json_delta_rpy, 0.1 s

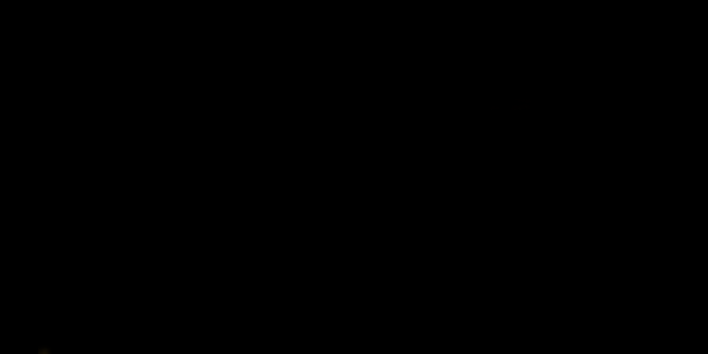R 578 -558 1211, 64 -64 -43, 71 71 0, 0. Camera 696 117 1526, -49 -82 -30, -86 51 1

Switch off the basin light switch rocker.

{"arm": {"position": {"x": -9.5, "y": 9.1, "z": 2.6}, "grip": 0.06}}
